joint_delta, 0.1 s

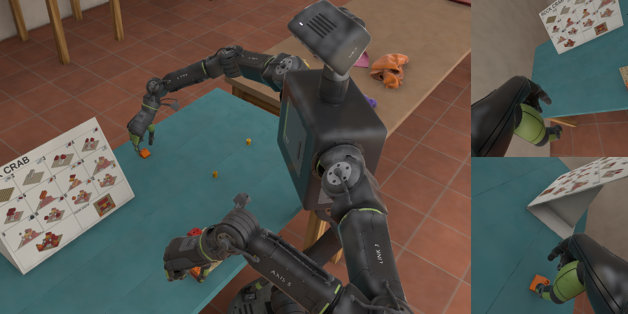R joints 49 65 -71 57 -54 49 104, 486 -480 61, 0 1 -100, 73 68 1, 29, tips 15 16 124, 15 78 126, 6 43 74, -10 40 66, -21 39 59. L joints 50 82 -36 127 85 -69 16, 400 287 334, 0 -1 -100, -88 47 0, 25, tips 14 -19 124, 15 -75 125, 6 -43 74, -10 -40 66, -21 -39 60. Torso joints 477. Base. Camera 437 875 1164, -16 -74 -65, -98 18 4

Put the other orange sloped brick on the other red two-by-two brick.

R506481507436506519478501t499499500i500500500m500500500r500500500l500500499 L500501500500500500500499t500500500i500500500m500499500r500500500l500500499 B500500500
